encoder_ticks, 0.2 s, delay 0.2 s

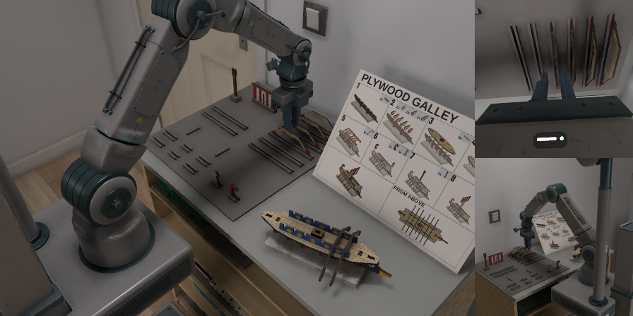R joints -3 38 -6 91 4 51 89, 620 -6 92, 0 0 -100, 100 -6 0, 20. Torso joints 529. Base. Camera -158 -674 840, 50 58 -65, 73 -68 -5
2009,2482,1983,3081,2097,2633,3065,20,529,0,0,2048

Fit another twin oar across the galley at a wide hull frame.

2011,2498,1988,3081,2101,2615,3056,20,529,0,0,2048
